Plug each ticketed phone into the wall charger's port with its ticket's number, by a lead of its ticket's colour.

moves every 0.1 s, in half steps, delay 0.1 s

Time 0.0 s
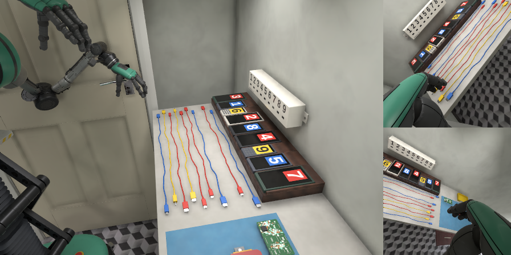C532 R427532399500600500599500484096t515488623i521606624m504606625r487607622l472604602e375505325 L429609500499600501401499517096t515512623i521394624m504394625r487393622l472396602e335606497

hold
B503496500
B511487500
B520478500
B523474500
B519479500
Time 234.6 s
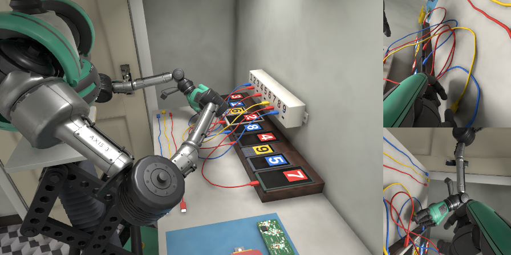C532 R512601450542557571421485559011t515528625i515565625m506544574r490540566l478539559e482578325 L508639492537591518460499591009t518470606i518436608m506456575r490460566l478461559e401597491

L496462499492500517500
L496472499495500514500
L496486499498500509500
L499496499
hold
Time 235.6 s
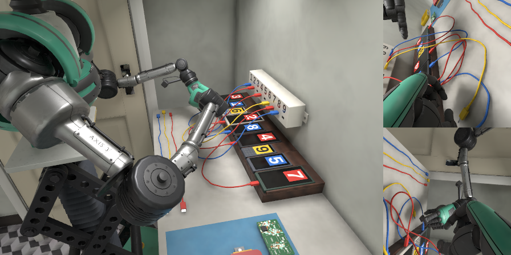C532 R512601450542557571421485559011t515528625i515565625m506544574r490540566l478539559e482578325 L506632491527595514460498591009t518470606i518436608m506456575r490460566l478461559e406595495

L497506500495494506500i500501499
L493514502491486513500t500497499i501504498m500500498r500500498l501500499
L492520503488480519500t500499500i500501500m500500499r500501500l501500500e511506488
L490522505485476522500t500497499i500503499m500500499r500500499l500500499
L490524505484474523500t500500501i500500501m500500501r500500501l500500501
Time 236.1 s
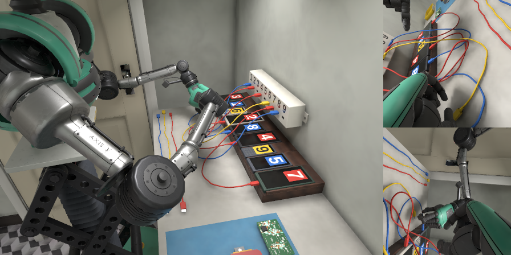C532 R512601450542557571421485559011t515528625i515565625m506544574r490540566l478539559e482578325 L505635491515598509450500586006t518468606i518438607m507456573r490460565l479461559e407595494

L490526505487476523500t500499499i500502499
L492528503491484516500t500501501i500499501
L496528502495492509500
L499524501
L501516501
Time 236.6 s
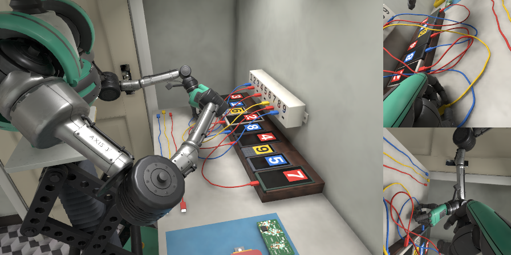C532 R512602450542557571421485559011t515528625i515565625m506544574r490540566l478539559e482578325 L502643492499600501437499578006t518468607i518438608m507457574r490460566l479461560e409596492

hold
L499502501
hold
Lt500500499
Lt500497500i500503500
Lt500495500i500505500
hold
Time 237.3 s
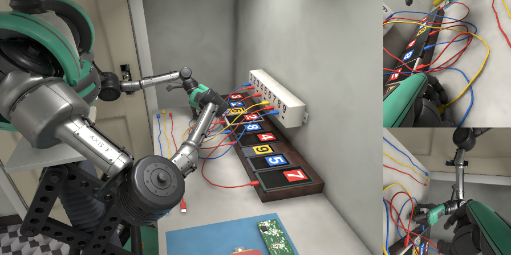C532 R512601450542557571421484559011t515528625i515565625m506544574r490540566l478539559e482578325 L502644492500600501437499578005t517468606i518438608m507456574r490460566l479461560e410596492

Li501505500
Li501505500
Lt500499500
Lt500498500i500504500
Lt500500499i500502499
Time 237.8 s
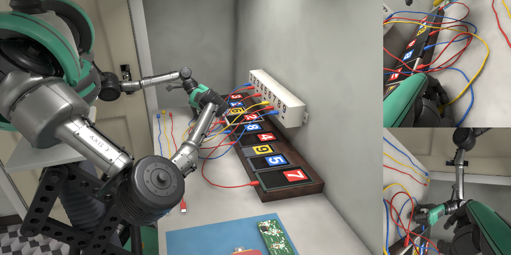C532 R512601450542557571421484559011t515528625i515565625m506544574r490540566l478539559e482578325 L502644492500600501437499578000t518463607i519445608m507456574r490460566l479461560e410596492

Lt501493496i501507496m500500498r500500498l500499498
L500502500t502488493i503512493m500500497r500500497l501500497
Lt502486492i503513492m500500497l501500497
Lm500500497r500500497l501500497
Lm500500497r500500497
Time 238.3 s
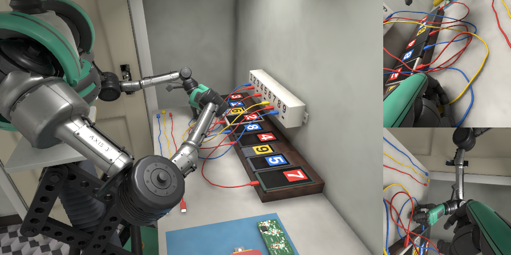C532 R512601450542557571421485559011t515528625i515565625m506544574r490540566l478539559e482578325 L502644492500600501437499578000t518462606i519448607m507456571r490460564l479461557e410596492

Lm500500497r500500497l500500498
Lm500500497r500500497l500500498
L500498500
L500488500m500500497r500499497l500499498
L499476499500506500500
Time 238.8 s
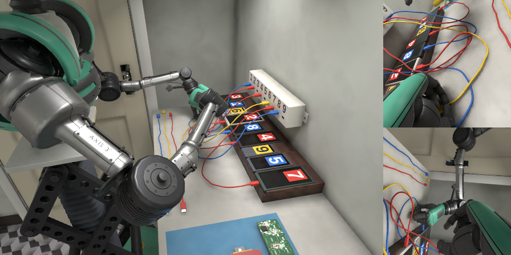C532 R512601450542557571421485559011t515528625i515565625m506544574r490540566l478539559e482578325 L502644492500600501437499578000t518461605i519448607m507456567r490460559l479461554e410596492

L504470496500514500500m500500497l500499498
L510470493500524500500m500499498r499499499l500499499
L515470492500530500500t501491495i502509495r499499499l500499499
R500500500 L520474494496532502500t500495498i501505498m500499499l500499499
L527482492490530505500r500499499
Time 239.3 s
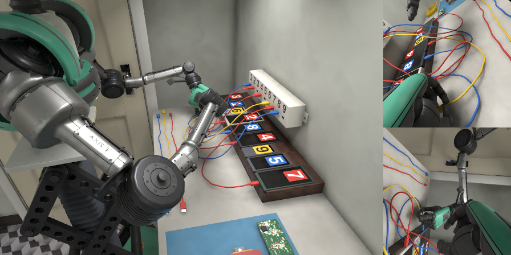C532 R512601450542557571421485559011t515528625i515565625m506544574r490540566l478539559e482578325 L504637491500600501450499587000t518461605i519448607m507456563r490459557l478459551e414594494

L532492492486526509500i501506497
L532500494485518511500t501496498i501504498m500500501r500499500l500500501
L525504496486512509500m500501502r500500502l501501502
L514502497492506503500m500501504r500500503l501501503
Lr500501503l501501503
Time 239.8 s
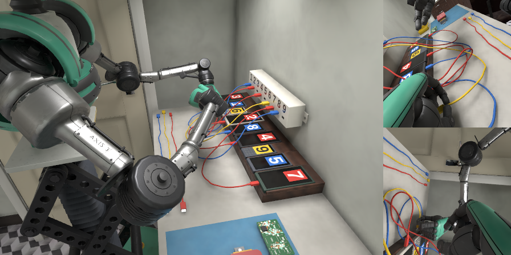C532 R512602450542557571421485559011t515528625i515565625m506544574r490540566l478539559e482578325 L511636489492599490468507595000t518462606i519447608m507455564r490458557l478459552e432587494

Lm500500503r500501502
Lr500501502
hold
L501498501497502494500
L503496500494504492500
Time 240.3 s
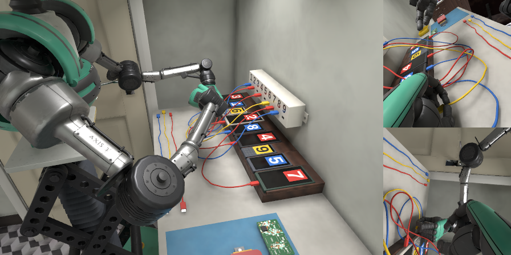C532 R511601450542557571421485559011t515528625i515565625m506544574r490540566l478539559e482578325 L511635489492599489469508595000t518462606i520447608m507456568r490459561l479460555e433586493

L503496500494504489500
L501496499494504489500
L500498500495504493500
hold
hold
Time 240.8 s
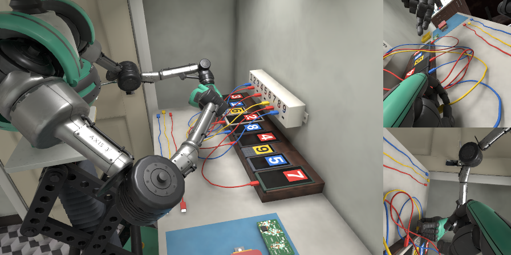C532 R512602450542557571421485559011t515528625i515565625m506544574r490540566l478539559e482578325 L512635489500599484474515595000t518462606i520447608m507456568r490459561l479460555e432587493

hold
L507500501499500499500
L513502501
L510500501499498499500
L504498501
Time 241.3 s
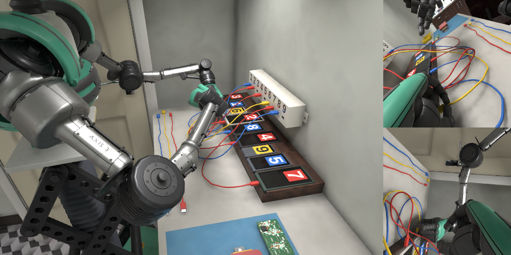C532 R512601450542557571421485559011t515528625i515565625m506544574r490540566l478539559e482578325 L514635489500599483474517595000t518462606i520447608m507456568r490459561l479460555e434586493

L503496500
L504498496
L504500496
L503502500
L502502504
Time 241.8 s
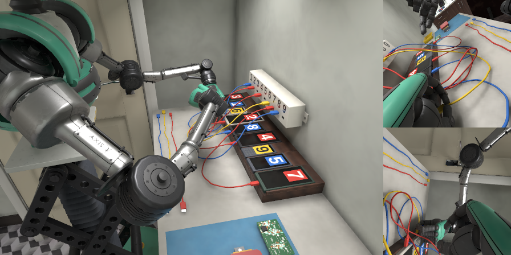C532 R512602450542557571421485559011t515528625i515565625m506544574r490540566l478539559e482578325 L515635488501598482473517595000t518462606i520447608m507456568r490459561l479460555e434585493

L502500504
L506498503
L510498501
Lm500500501l500500501
hold
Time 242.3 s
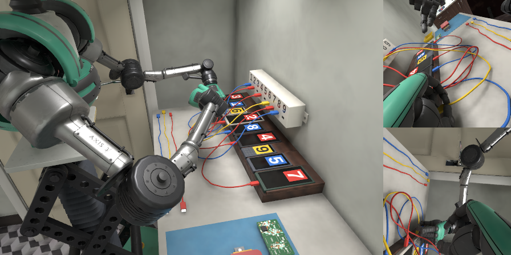C532 R511601450542557571421485559011t515528625i515565625m506544574r490540566l478539559e482578325 L516635489501598482473517595000t518462606i520447608m507456568r490459561l479460555e436584493

hold
L510498501
L516496504
L521494503m500500501r500500501
L523496505i500505497
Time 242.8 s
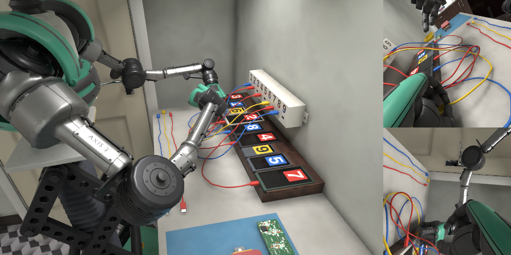C532 R511601450542557571421485559011t515528625i515565625m506544574r490540566l478539559e482578325 L517635489501598482473517595000t519462606i520447608m507456569r490459561l478460556e437583493

L526496505501500499500t499495498i500506497
L529496507t499494497i501506496m500500499r500500499
L527494509
L519496506t499492496i501507495l501500499
L507498501
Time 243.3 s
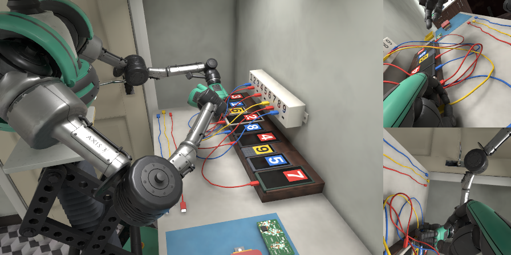C532 R511601450542557571421485559011t515528625i515565625m506544574r490540566l478539559e482578325 L519635489500598483474517595000t520462606i520447609m507456569r490459561l478460556e441580492

L497500500t499491496i501509495m500500498r500499498l500500499
L497500500
Lt500490495i502510494l500500499
Li502511493m500500498r500499499l500499498
Lt500489494i502511492r500499498
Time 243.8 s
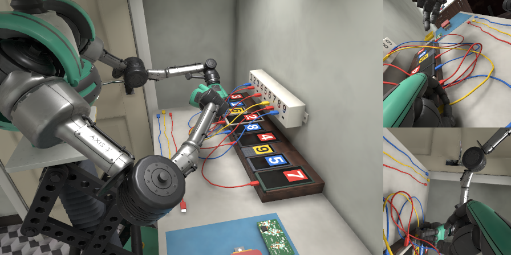C532 R512602450542557571421484559011t515528625i515565625m506544574r490540566l478539559e482578325 L519635489501598483473517595000t518462606i519447609m507456567r490458559l478460554e439583492

Lt501488494i502512492
Lt500489494i501511492m500499498l500500499
Lt501491495i502509494m499500500
L500500500t500498498i500501497m499501504r500501502l501502502
Lt500505501i500493499m500501504r500502506l501502505
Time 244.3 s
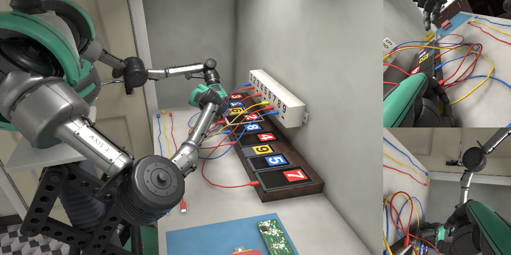C532 R512602450542557571421485559011t515528625i515565625m506544574r490540566l478539559e482578325 L518635489501598483473517595000t518462606i519448609m506456565r490458558l478459552e439582492

Lt500507502i499491499m500500508r500501504l501501507
Lt500507502i499491500l500500505
Lt499503499i499495500m500500505r500500502l500500502
Li500499500l500500501
Lt500500499
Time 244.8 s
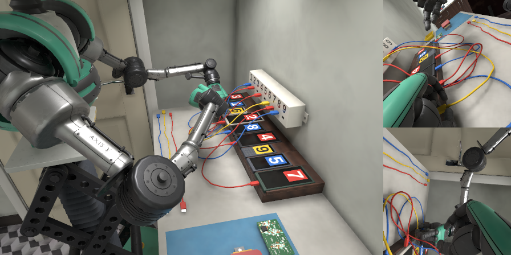C532 R512602450542557571421484559011t515528625i515565625m506544574r490540566l478539559e482578325 L519635489501599483473517595007t518468607i518437608m506457574r490459563l478461559e439582492

Lr500500502
hold
R498500496499506499500 L499484499
R495502490497516500500 L496462496500500497500
R492504482496526502500 L489442485502498489500
R489504476496534502500e487498469 L478428468505494480500
R486502476496536502500e474516476 L472430463506486479500
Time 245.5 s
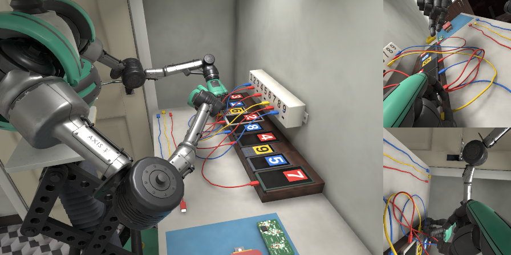C532 R511603448549559565428485567011t515528625i515565625m506544574r490540566l478539559e482576322 L518628488504599484473517595006t518468606i518438608m506457574r490459565l479461560e435585493

R484502477494538503500 L475446468505476483500
R489504476493538502500 L481462480504468487500
R492506476493540502500 L485472486502466491500
R492506476494540500500 L488476489504464493500
R493504475494540500500 L490480490504464493500
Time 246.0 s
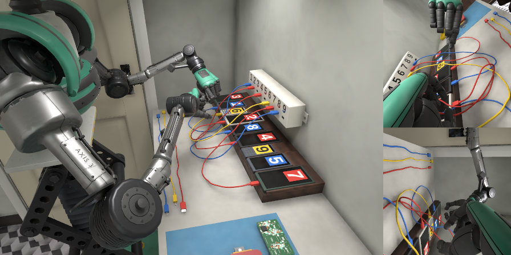C532 R508604441566563542455488588011t515528625i515565625m506544574r490540566l478539559e471585319 L513615481521597493455516588006t518468606i518438608m506457574r490459565l479461560e417594492

R492504473494538500500 L487484493503466494500
R492506473494538500500 L486488498504466496500
R492506473494540500500 L484492499504464496500
R490506472494540500500 L482496505504464498500e462516473
R490506469493538502500 L479502511504464501500
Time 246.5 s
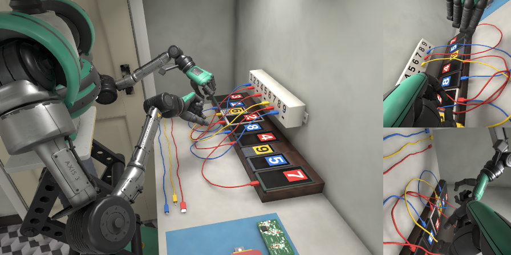C532 R507605433575565514489492599011t515528625i515565625m506544574r490540566l478539559e457596323 L510611481527596505430516569006t518468606i518438608m506457574r490459565l479461560e405599488

R490508469493538502500 L476506514504464501500
R492510468494540500500 L474510519506464503500
R492508465496538499500 L473514524507464504500
R490508464493538499500 L470518527506466505500
R491508462493538499500 L467522530506466505500
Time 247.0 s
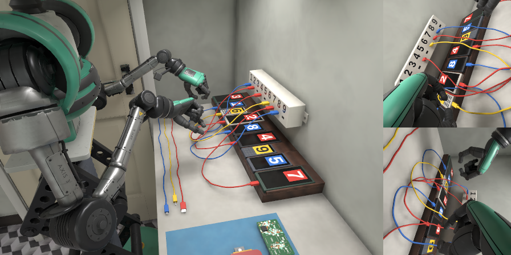C532 R504608423574566485524496597011t515528625i515565625m506544574r490540566l478539559e445602329 L503613486522596518411512543006t518468606i518438608m506457574r490459565l479461560e396602482

R491510459494538497500 L464526533506466508500
R491510456496538499500 L465530535505466510500
R493510455496538499500 L465532538505466510500
R492510452493538499500 L463534540505466510500
R492512449494538497500 L466530537506468508500
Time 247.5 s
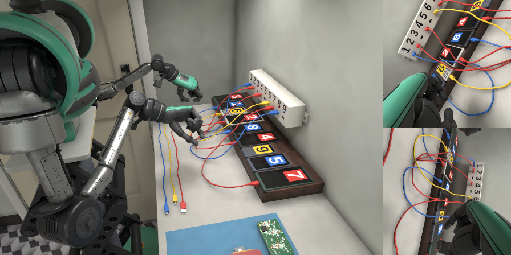C532 R502610410564564458556499583011t515528625i515565625m506544574r490540566l478539559e436605334 L493620495508596527401504513006t518468606i518438608m506457574r490459565l479461560e388603476

R492512447494538497500 L471526531505474507500
R493512442494538497500 L481516518503484506500
R493512439494538497500 L492506509
R492512438496538496500
R493512437496538496500
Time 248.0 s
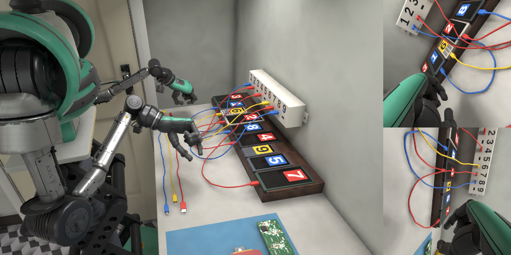C532 R499613395546561435581501558011t515528625i515565625m506544574r490540566l478539559e430605335 L486626502497595530400499494006t518468606i518438608m506457574r490459565l479461560e385603472

R493512437494538497500e463502507
R495512435494538497500e462502511
R492514435496538496500
R492512435496538496500
R495512441496534499500
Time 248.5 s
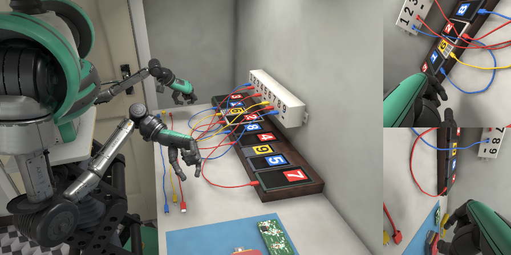C532 R496617377522557421596500527011t515528625i515565625m506544574r490540566l478539559e422605335 L486626502497595531400499494006t518468606i518438608m506457574r490459565l479461560e385604472

R497510453496528499500
R497506470497518497500
R498502487499508499500
hold
hold
